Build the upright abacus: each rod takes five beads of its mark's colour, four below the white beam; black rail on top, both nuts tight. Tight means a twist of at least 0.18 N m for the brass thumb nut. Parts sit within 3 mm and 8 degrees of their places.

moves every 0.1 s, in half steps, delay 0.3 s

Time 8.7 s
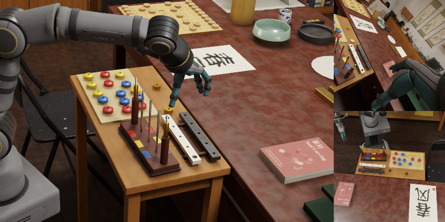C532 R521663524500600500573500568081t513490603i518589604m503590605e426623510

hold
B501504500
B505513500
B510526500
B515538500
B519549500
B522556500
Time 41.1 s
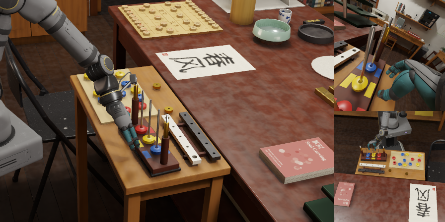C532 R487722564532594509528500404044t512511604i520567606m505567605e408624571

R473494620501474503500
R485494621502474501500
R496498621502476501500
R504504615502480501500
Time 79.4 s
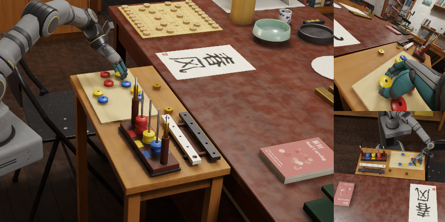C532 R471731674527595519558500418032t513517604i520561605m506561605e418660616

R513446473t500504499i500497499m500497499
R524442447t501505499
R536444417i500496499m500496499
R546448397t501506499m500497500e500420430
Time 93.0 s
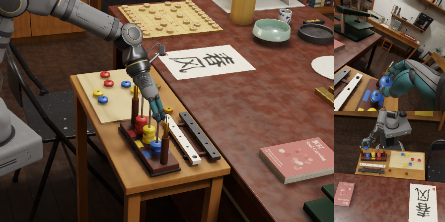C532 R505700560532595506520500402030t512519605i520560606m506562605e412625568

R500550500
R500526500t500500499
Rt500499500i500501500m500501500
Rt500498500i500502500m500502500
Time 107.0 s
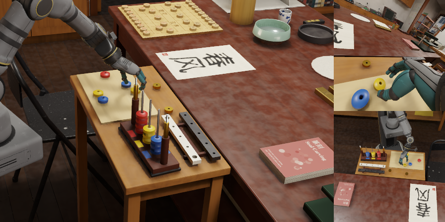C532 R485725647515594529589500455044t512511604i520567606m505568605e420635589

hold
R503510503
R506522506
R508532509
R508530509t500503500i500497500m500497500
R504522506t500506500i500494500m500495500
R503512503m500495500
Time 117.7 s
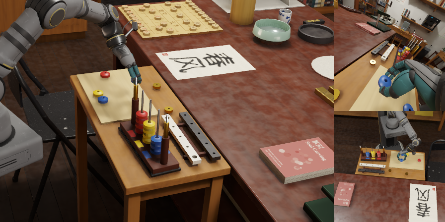C532 R487715637531594511529501404028t513519604i520560605m505559605e427642593

R551452390498510499500t500503500m500499500
R549454390500510500500t500502500i500499500
R546454387500510500500
R540454385500510500500
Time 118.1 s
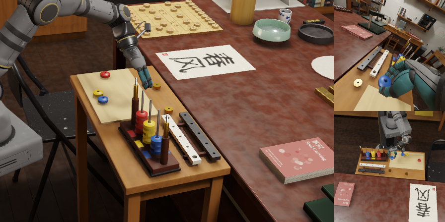C532 R496707617531595508524500403029t513518605i520560605m505559605e425635583

R532454382500510500500t501502499
R523454379498510499500
R513456378498510499500
R504458379498510499500t500501500
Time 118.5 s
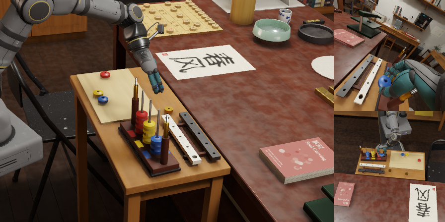C532 R504699597532595506518501402029t513518605i520560606m505559606e422631575

R496462385500508500500
R490468398
R489490425
R492510455
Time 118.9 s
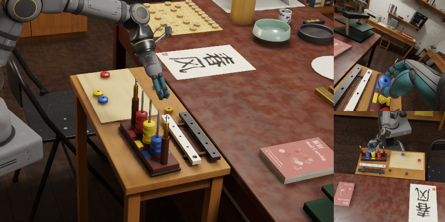C532 R507691575532595504512500401029t513518604i520560606m505559606e417627569

R498516480
hold
hold
hold
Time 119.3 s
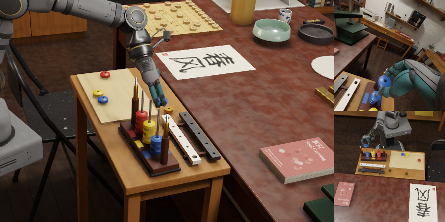C532 R505688560532595504510501401030t513517605i520560606m505559605e411625565

hold
hold
R499500502
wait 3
R498508499
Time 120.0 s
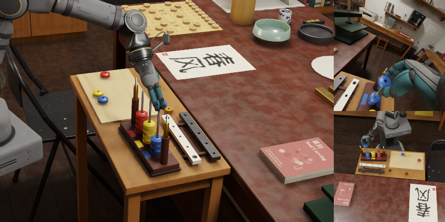C532 R505689560532595504510500400030t513517605i520560606m505559605e411625565

R496518499
R496526499
R498534499
R500548500
R502566501
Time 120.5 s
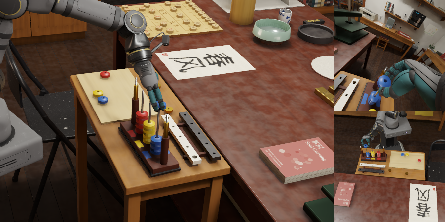C532 R505690560532595504510500400030t513517605i520560606m505559605e411625565

R502578501
R500582500
R500570500
R499552502
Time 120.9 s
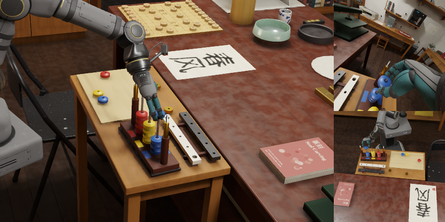C532 R504699559532595504510500400030t513517605i520560606m505559605e414626565

R499530502t500501500i500499500m500500499
Rt500499500i500501500m500501500
Rt500498500i500502500m500502500
R502498501t500497500i500503500m500502500
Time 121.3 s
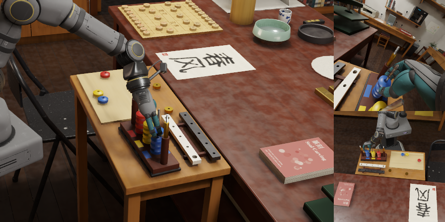C532 R504711560532595503510500400029t513517605i520560606m505559605e419628566

Rt500497500i500503500m500503500
Rt500496500i500505500m500505500
Rt500498500i500503500
hold
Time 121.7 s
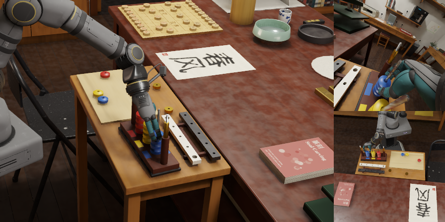C532 R504713560532595504510500400033t513516605i520562606m505561605e420629566

hold
hold
hold
R483496494
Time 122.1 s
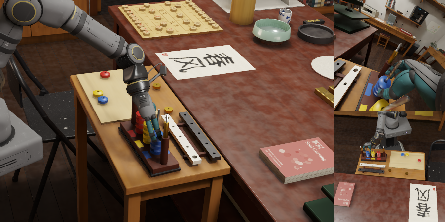C532 R504713560532595504510500400040t513513605i521565606m505566605e420629566

R464490488
R446478484
R442466483
R456436488
R477406492
R494382500
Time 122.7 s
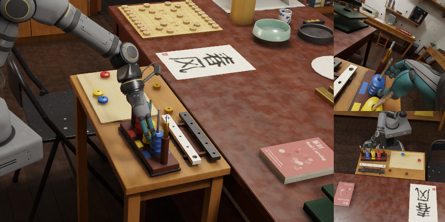C532 R499711558532595504510500401040t513513605i521565606m505566605e415626566

R500374500
R502374501
R502382501
R502406501
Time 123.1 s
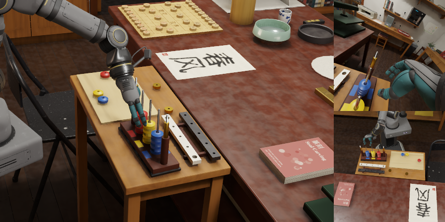C532 R493697556533594504510500400040t513513605i521565606m505566605e403622566

R500434500
R500464500
hold
R502496501
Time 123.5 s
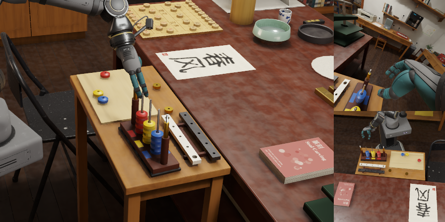C532 R493674557532595504510501400040t513513605i521565606m505566605e397621566

hold
hold
hold
R507498498499500497500
R517492493496498492500
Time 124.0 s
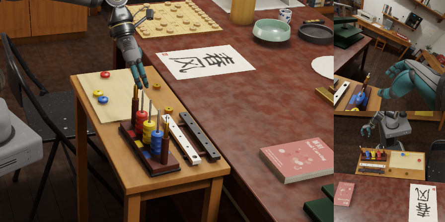C532 R493671557532595504510500400040t513513605i521565606m505566605e396621566

R535484484490494484500
R554472476483488475500
R572460473477482467500
R587446474471476461500
R599436482468468456500
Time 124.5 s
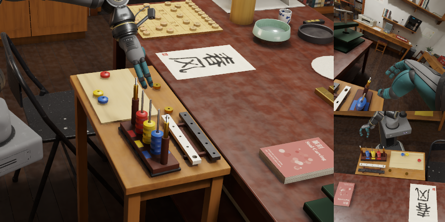C532 R497670555538593501512496401040t513513605i521565606m505566605e397621566

R605430495464458455500
R607430514461446458500
R602436536457436463500
R594452560456426473500e525506506
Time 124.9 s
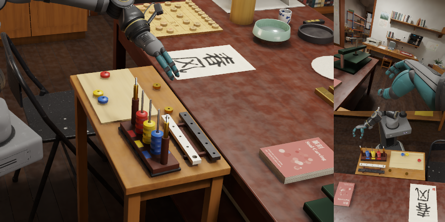C532 R513660550558581493524475406040t513513605i520565606m505566605e400622565

R577478580454420485500e526506511
R558512593453416501500e526508511
R535550592451416520500e527508509
R512584580450420536500
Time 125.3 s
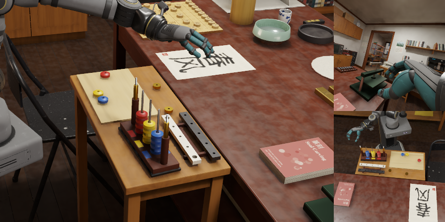C532 R531649557575567501549447431040t513513605i520565606m505566605e405623565

R488610563449428553500
R473612544452438564500e535514516
R467590529459448567500e541518518
R468556519471460562500e544522514
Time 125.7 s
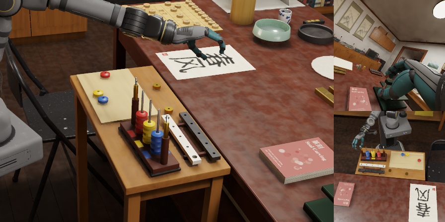C532 R537659572561578514579442480040t513513605i520566606m505566605e409624567

R472524522481466553500e542524518
R470508526484472547500
R471500524486476542500
R468498519486480535500
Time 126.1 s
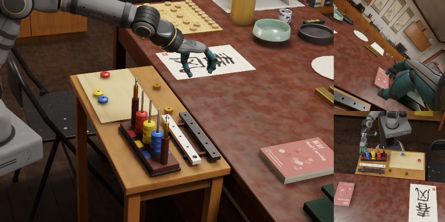C532 R530674578523597507595476518040t513513605i520566606m505566605e416627570

R470496513488484530500
R473496510490488524500e518514514
R481498506492492518500
R489498507494496511500
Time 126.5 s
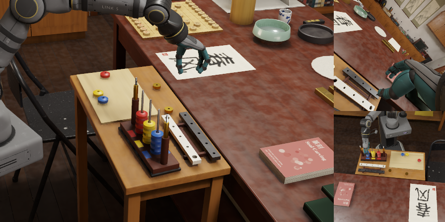C532 R524674581498600500594502533040t513513605i520566606m505566605e423631572

R495498503498498506500
hold
hold
hold
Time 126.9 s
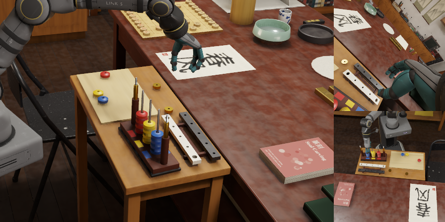C532 R520674582488599495592513537040t513513605i520566606m505566605e425633574

R502520501t500502500i499499500
R502544501m500499500
R504574501t500501500
R506594502
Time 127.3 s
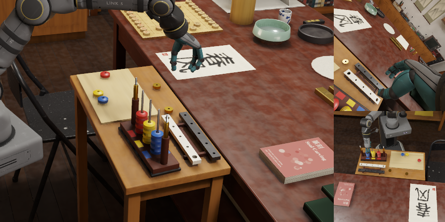C532 R520674582487599495592514537040t513513605i520566606m505566605e425633574

R506610502m500499500
R508618501
R506620500
R506618500
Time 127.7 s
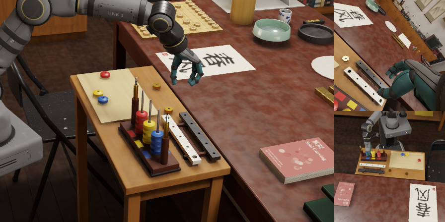C532 R521687582487599495592514537038t513514605i520565606m505565605e426633575

R504612499498500499500
R504604499
R504586501
R502568501
